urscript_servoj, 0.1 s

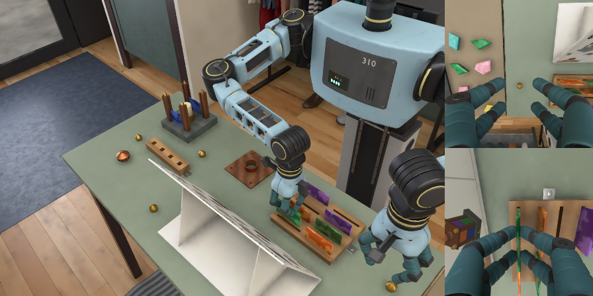R joints 79 13 -90 97 -101 88 84, 404 30 90, 0 0 -100, -100 1 0, 0, tips 19 -8 130, 19 7 131, -19 7 130, -19 -8 130. L joints 99 64 -85 98 -84 103 -55, 476 324 251, 0 0 -100, 0 -100 0, 34, tips 19 25 131, 19 -25 131, -19 -25 131, -19 25 131. Torso joints 728. Base. Camera 902 434 895, -45 -59 -67, -74 67 -10
servoj([1.3809, 0.2303, -1.5749, 1.6873, -1.7656, 1.5397, 1.4698]) # right
rq_move(255) # right
set_thumb([0.019, -0.008, 0.130]) # right
set_index([0.019, 0.007, 0.131]) # right
set_middle([-0.019, 0.007, 0.130]) # right
set_ring([-0.019, -0.008, 0.130]) # right
servoj([1.7332, 1.1114, -1.4781, 1.7073, -1.4661, 1.7962, -0.9597]) # left
rq_move(178) # left
set_thumb([0.019, 0.025, 0.131]) # left
set_index([0.019, -0.025, 0.131]) # left
set_middle([-0.019, -0.025, 0.131]) # left
set_ring([-0.019, 0.025, 0.131]) # left
set_torso([0.728])
set_base([0.000, 0.000, 0.0000])

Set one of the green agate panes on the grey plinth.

servoj([1.4159, 0.3679, -1.5260, 1.8382, -1.7175, 1.5936, 1.5821]) # right
set_thumb([0.019, 0.007, 0.123]) # right
set_index([0.019, -0.017, 0.117]) # right
set_middle([-0.019, -0.015, 0.118]) # right
set_ring([-0.019, 0.015, 0.117]) # right
servoj([1.7337, 1.1104, -1.4779, 1.7089, -1.4661, 1.7969, -0.9572]) # left
